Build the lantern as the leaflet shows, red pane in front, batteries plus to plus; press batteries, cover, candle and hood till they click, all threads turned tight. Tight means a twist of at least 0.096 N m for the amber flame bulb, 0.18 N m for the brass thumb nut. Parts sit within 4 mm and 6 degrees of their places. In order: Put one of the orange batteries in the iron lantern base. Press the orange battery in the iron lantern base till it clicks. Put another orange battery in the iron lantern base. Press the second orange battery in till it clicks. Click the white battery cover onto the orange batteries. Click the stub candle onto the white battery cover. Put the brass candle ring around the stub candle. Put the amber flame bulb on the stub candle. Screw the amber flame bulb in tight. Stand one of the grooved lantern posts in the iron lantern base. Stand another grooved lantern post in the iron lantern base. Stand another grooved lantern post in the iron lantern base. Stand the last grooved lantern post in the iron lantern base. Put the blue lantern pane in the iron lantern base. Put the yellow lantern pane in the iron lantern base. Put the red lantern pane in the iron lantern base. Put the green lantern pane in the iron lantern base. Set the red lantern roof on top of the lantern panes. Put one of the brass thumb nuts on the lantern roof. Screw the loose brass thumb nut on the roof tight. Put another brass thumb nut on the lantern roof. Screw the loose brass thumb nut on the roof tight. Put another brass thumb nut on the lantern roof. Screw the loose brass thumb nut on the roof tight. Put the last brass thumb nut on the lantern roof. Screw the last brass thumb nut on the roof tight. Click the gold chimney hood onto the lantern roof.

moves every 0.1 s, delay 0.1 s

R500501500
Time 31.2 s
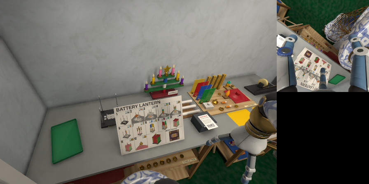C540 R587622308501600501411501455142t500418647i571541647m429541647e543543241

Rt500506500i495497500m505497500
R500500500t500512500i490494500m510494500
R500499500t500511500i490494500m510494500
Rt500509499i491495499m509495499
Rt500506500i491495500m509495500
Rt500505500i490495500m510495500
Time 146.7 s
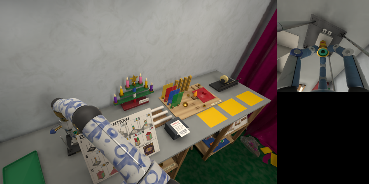C540 R400686371500600501466499594029t500478646i520511646m480511646e458593323

R500524500
R500520500
R500515500
R500509500
R500506500
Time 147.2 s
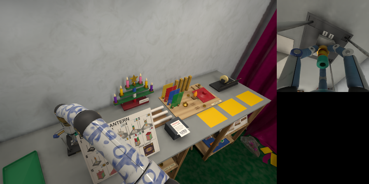C540 R400698371500600501466499594029t500478646i520511646m480511646e456600324

R500504500
hold
hold
R500501500
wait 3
Rt500505498i494496497m507496497
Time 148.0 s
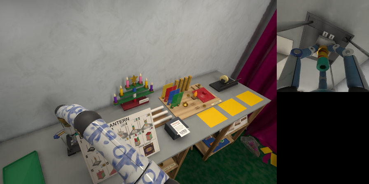C540 R400698371500600501466499594029t500478646i520511646m480511646e456600324

Rt500501500i499499500m501499500
Rt500499500i501500500m499500500
Rt500498500i501501500m499500500
Rt500498500i502501500m498501500
Rt500497500i502501500
Rt500496500i503502500m497502500
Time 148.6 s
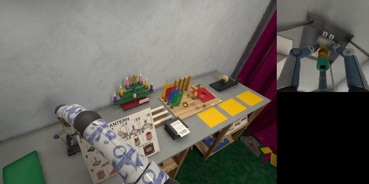C540 R400698371500600501466499594033t500476646i522512646m478512647e456600324

Rt500496500i503502500m498501500
Ri503502500
Rt500499500
R500496500t500501500i502501500
R500484500
R500469500t500501500i500500501
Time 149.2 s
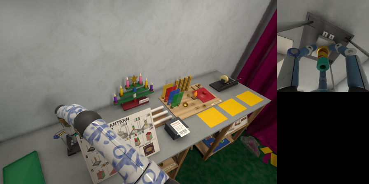C540 R400697371500600501466499594040t500472646i525514646m476514647e457600324

R500455500t500499500i499500500
R500448500t500499500i501500500m501500500
R502445501t500500501i498499500
R508448504499498500500t500501500
R521455510499494500500
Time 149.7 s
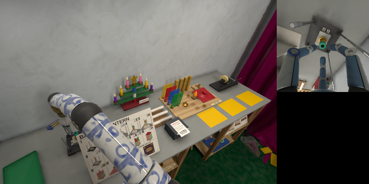C540 R400674371499600502466498594040t500472646i525514646m477514647e460586321

R534467516499491499500
R544483520500489499500m499500500
R549496523500488499500
R551501524499488499500
R551502524499487500500
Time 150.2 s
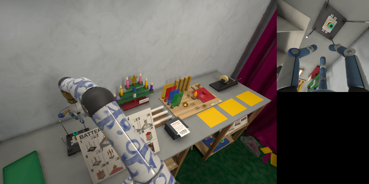C540 R418659380499600502451498587038t500473646i523514647m476514647e472571324

R551503524499487500500
R551503523500487499500
R551503524500487499500
R551502523500488500500
R551503524499488500500
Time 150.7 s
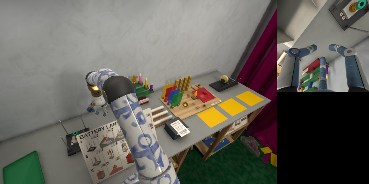C540 R445660393499600501431499572038t500473646i523514647m476514647e487566330

R551503524500487499500
R551503524500487499500
R551502524500487500500
R551503524500487500500
R551503524500487500500
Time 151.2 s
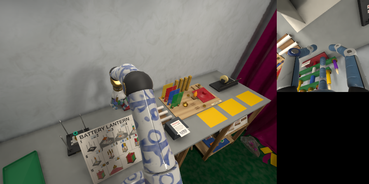C540 R476661408499600501415499552038t500473646i523514647m476514647e504567338

R550503524500488500500
R550503524500488500500
R551503524500487499500
R551503524500487499500
R551503524500487500500
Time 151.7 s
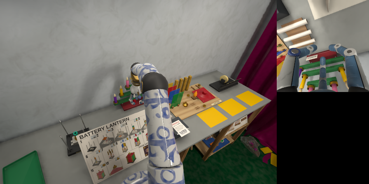C540 R500661420499600500405500533038t500473646i523514647m476514647e515573344

R546503522500489500500
R534503516501492500500
R521502510501495499500
R509501504
R502501501500499500500
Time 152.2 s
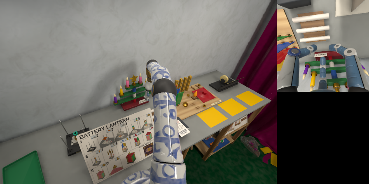C540 R521662429500600500401500515038t500473646i523514647m476514647e525584350

hold
hold
B500499500
B500496500
B500490500
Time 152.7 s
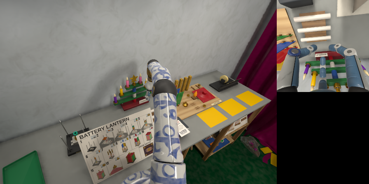C540 R522662430500600500401500514038t500473646i523514647m476514647e526585350

B500484500
B500478500
B500472500
B499467500
B499462500
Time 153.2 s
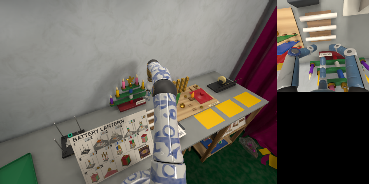C540 R522662430500600500401500514038t500473646i523514647m476514647e526585350

R500501500 B500458499
B500454499
B499450500
B499447500
B499445500
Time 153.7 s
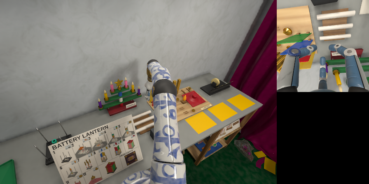C540 R521662430500600500401500514038t500473646i523514647m476514647e528585351

B500443500
B500442500
B499441499
B499442499
B499443500
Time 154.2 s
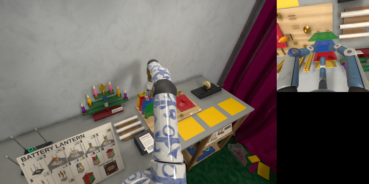C540 R522662430500600500401500515038t500473646i523514647m476514647e525585350

B499444500
B500446500
B500450499
B499453500
B499456500
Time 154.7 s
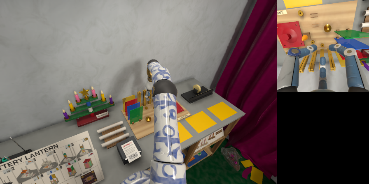C540 R521662430500600500401500515038t500473646i523514647m476514647e525585350

B500461500
B500466500
B500471500
B500477499
B500483499
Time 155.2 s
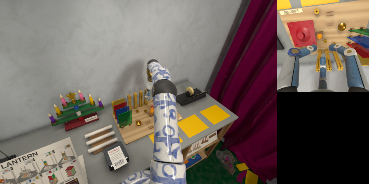C540 R521662430500600500401500514038t500473646i523514647m476514647e525585350

B500489500
B500494500
hold
hold
hold
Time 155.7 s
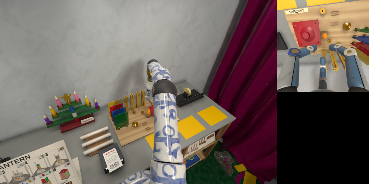C540 R521662430500600500401500515038t500473646i523514647m476514647e525585350

R499514499
R497528498
R496541497
R495546497500501500500
R497540498
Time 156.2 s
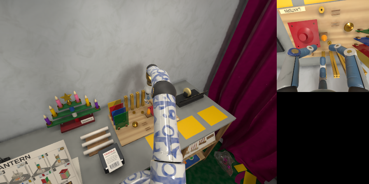C540 R520672429500600500401500515038t500473646i523514647m476514647e525588351

R498527499
R500513499501500500500
hold
hold
R500501500
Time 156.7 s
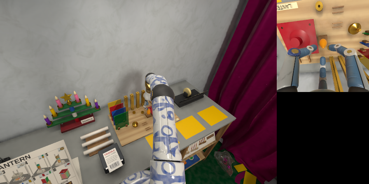C540 R519685429500600500401500515038t500473646i523514647m476514647e525593353

hold
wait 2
R500514499
R499528498
R499533498
R500530499
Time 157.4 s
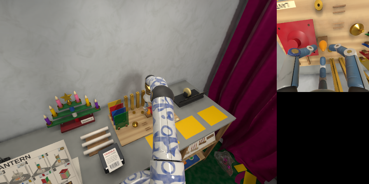C540 R519690428500600500401500515038t500473646i523514647m476514647e525595354

R500521499
R500512500
R500505500
hold
hold
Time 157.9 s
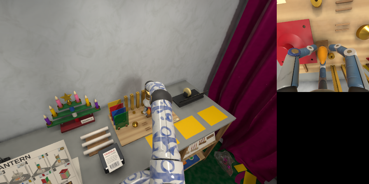C540 R519700428500600500401500515038t500473646i523514647m476514647e524601355

Rt500504500i496497500m504498500
hold
Rt500504500i496497500m504498500
Rt500504500i495498500m504498500
Rt500504500i495498500m504498500
Rt500504500i495498500m504498500
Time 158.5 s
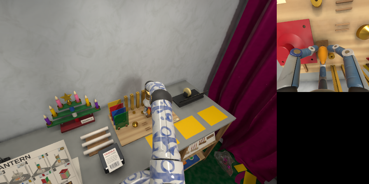C540 R519700428500600500401500515028t500478646i519511647m480511647e524601355

Rt500501500i498499499m502499499
Rt500503498i494496497m506497497
Rt500507497i490494495m510494495
Rt500509496i489494494m511493494
Rm510494495
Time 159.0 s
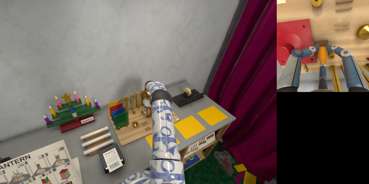C540 R519700428500600500401500515024t500480646i517509647m482510646e524601355

hold
Rt500508497
hold
hold
R500495500t500511495i486492493m514492493
R500487500t500512495i485492492m515491493
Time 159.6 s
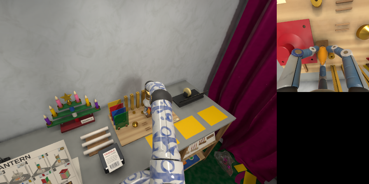C540 R519700428500600500401500515023t500480646i516509646m482510646e524601355

R500472500t500512494m515491492
R500459499
R500449500
R499448499
R493449497499498500500
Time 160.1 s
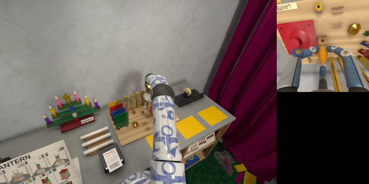C540 R519682428500600501401500515022t500481646i516509646m483510646e525590352

R484453493499495500500
R471464487500491500500
R460476482500488500500
R453487479499486500500
R452494478499485500500
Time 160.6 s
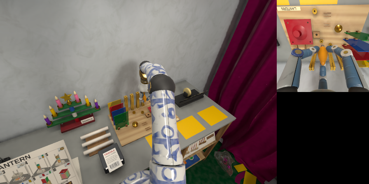C540 R508660423500600501400500503022t500481646i516509646m483510646e520575345

R451497477499485500500
R451497477499485501500
R451497477499485501500
R451497478500485500500
R450497478500485500500
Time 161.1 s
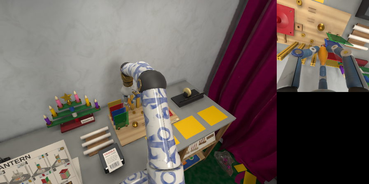C540 R482657410499600500403499476022t500481646i516509646m483510646e511567339

R451497478500485500500
R452498478500485500500
R451497477500485501500
R450497477499485501500
R451497478499485500500
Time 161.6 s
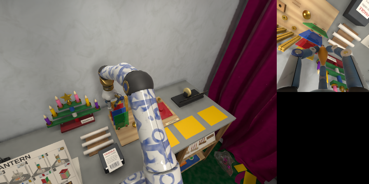C540 R455655398500600500414500450022t500481646i516509646m483510646e500566335

R451498478500485500500
R451497478500485501500
R451497478500485500500
R451497478500485500500
R450497477500485501500
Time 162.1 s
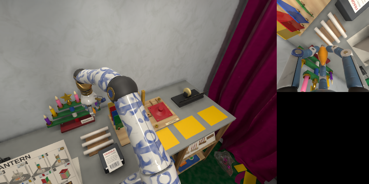C540 R429653386500600500431500428022t500481646i516509646m483510646e486570333

R451498478501485501500
R451500478501485500500
R454503479500486500500
R469509486500490501500
R486514493500495501500
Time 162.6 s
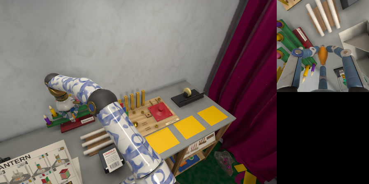C540 R403652374500600500453500412022t500481646i516509646m483510646e470581329

R496511498
hold
hold
hold
hold
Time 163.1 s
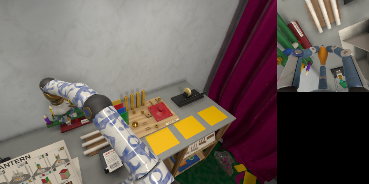C540 R399656372500600500457500410022t500481646i516509646m483510646e467585328

hold
R501501500
hold
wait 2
B500501500
B500504500
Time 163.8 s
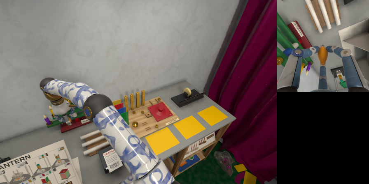C540 R399656372500600500457500410022t500481646i516509646m483510646e467584328

B500509500
R500501500 B500515500
B500520500
B500525500
B500529500
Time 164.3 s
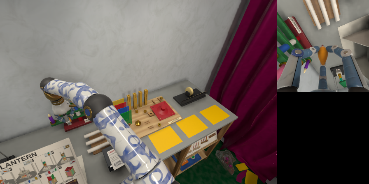C540 R399656372499600500457499410022t500481646i516509646m483510646e469584329

B500534500
B499538501
B499541500
B500544500
B500548500
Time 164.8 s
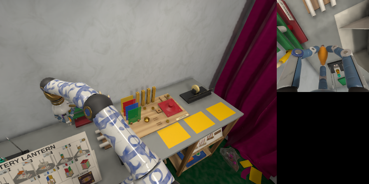C540 R399656372499600500457500410022t500481646i516509646m483510646e469584330

B500550501
B500552501
B500553500
B499553500
B499554500
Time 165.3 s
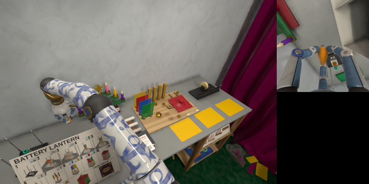C540 R399656372500600500457500410022t500481646i516509646m483510646e470584330

B500554500
Rt500511495i484492491m514490492 B500553500
B500552501
B500550501
B500548500
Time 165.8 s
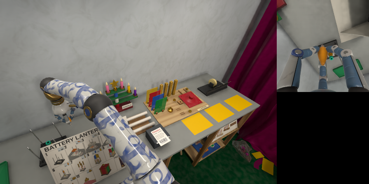C540 R399656372500600500457500410022t500481646i516509646m483510646e470584330

B500545500
B499542500
B499539500
B500535500
B500530501
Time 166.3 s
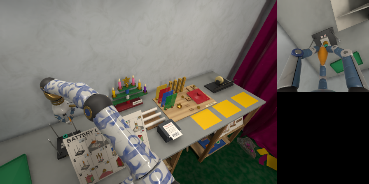C540 R399656372500600500457500410022t500481646i516509646m482510646e469584330

B500525501
B500521500
B500516500
B500511500
hold
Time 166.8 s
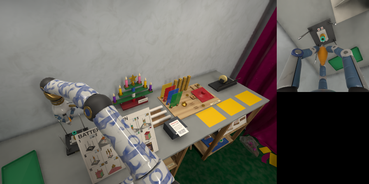C540 R399656372500600500457500410022t500481646i516509646m482510646e468584329

hold
Ri485491492m515491492
hold
hold
hold
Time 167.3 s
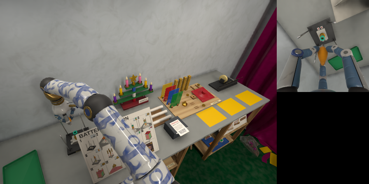C540 R399656372500600500457500410022t500481646i516509646m483510646e468584329

R500502500
R500511500
R501522500500500501500
R501532500500500502500
R501536500500500503500
R500531500
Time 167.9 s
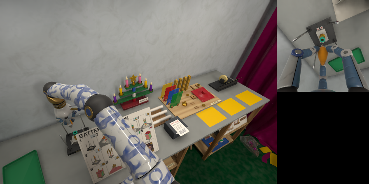C540 R399664372498600500457499410022t500481646i516509646m483510646e468586330

R500521500
R500511500
hold
hold
hold
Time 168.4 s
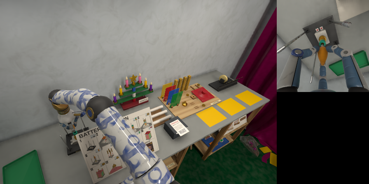C540 R399674372497600500457498410022t500481646i516509646m483510646e468589331

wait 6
R500501499
hold
hold
hold
hold
R500503501
R500505501
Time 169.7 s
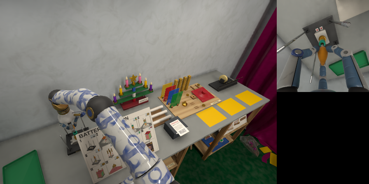C540 R399674372497600500457498410022t500481646i516509646m483510646e468589331

R500506500
R500505500
R500504500
R500504500
R500504500
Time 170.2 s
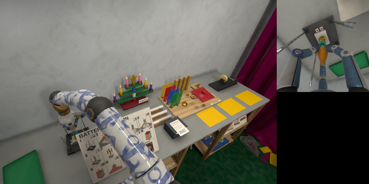C540 R399676372497600500457498410022t500481646i516509646m483510646e467590332

R500505500
R500505500
R500506500
R500506500
R500505500
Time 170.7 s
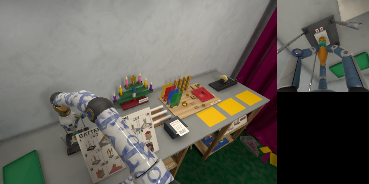C540 R399678373497600500457498410022t500481646i516509646m483510646e467591332

hold
R500501500
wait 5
R500501500500514500500i486493493
R500502500500527500500
R500502500500530500500t500511496i487493494m513492493
